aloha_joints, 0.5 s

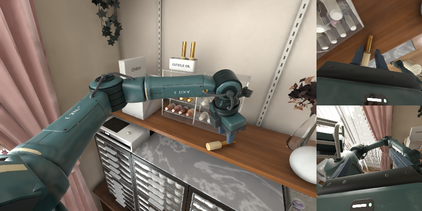R joints 81 29 -22 96 -42 85 -20, 333 -83 400, -37 91 -18, 93 38 -1, 110. L joints 97 28 -88 89 -98 79 20, 558 73 58, 33 -13 -93, -66 -74 -13, 34. Torso joints 450. Camera 106 51 372, 74 49 -46, 55 -83 0
[1.693, 0.483, -1.542, 1.561, -1.704, 1.379, 0.343, 0.31, 1.422, 0.512, -0.380, 1.669, -0.734, 1.479, -0.351, 1.00, 0.450]

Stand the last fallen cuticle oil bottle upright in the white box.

[1.637, 0.458, -1.569, 1.514, -1.750, 1.322, 0.328, 0.31, 1.422, 0.512, -0.380, 1.669, -0.734, 1.479, -0.351, 1.00, 0.450]
